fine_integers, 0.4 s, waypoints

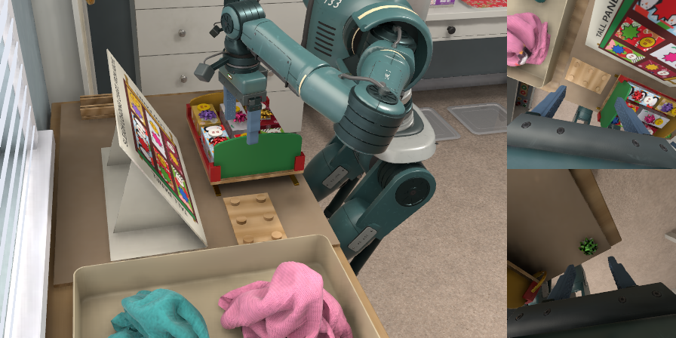R 242 -317 82, -20 5 -98, -19 -98 -1, 60. L 329 270 251, -1 0 -100, 34 -94 0, 90. Base. Camera 433 1240 817, -11 -82 -56, -99 11 4
24215,-31651,8166,-30839,2892,3171,5965,32904,27027,25103,-30915,-5405,115,8958,0,0,0

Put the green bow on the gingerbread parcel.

24674,-31636,2776,-30794,2862,3318,5965,32913,27012,25107,-30923,-5404,112,8958,-2,-9,1
